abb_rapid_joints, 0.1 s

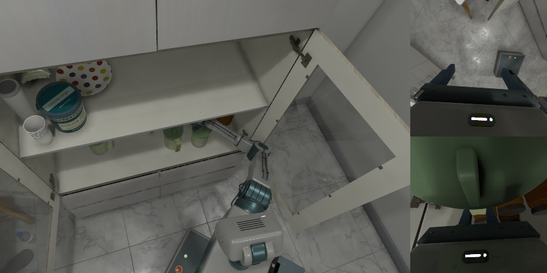R joints 3 52 81 15 -95 -79, 418 -742 781, -20 -58 -79, 95 -32 0, 28. L joints 3 122 87 122 -94 -3, 440 618 1277, 0 0 -100, 0 -100 0, 110. Torso joints 729. Camera 223 190 2278, 11 -47 -88, -88 -45 13
T_ROB_R: MoveAbsJ [2.7,51.8,81.4,14.7,-95.1,-78.8], vmax, fine, tool0;
T_ROB_R: g_MoveTo 27.8;
T_ROB_L: MoveAbsJ [2.6,122.4,86.9,122.3,-94.2,-2.6], vmax, fine, tool0;
T_ROB_L: g_MoveTo 110.0;
Set_torso [728.9];

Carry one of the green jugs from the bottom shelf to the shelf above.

T_ROB_R: MoveAbsJ [-3.3,52.4,93.9,15.1,-97.1,-79.2], vmax, fine, tool0;
T_ROB_R: g_MoveTo 0.0;
T_ROB_L: MoveAbsJ [2.6,122.3,86.9,122.2,-94.3,-2.6], vmax, fine, tool0;
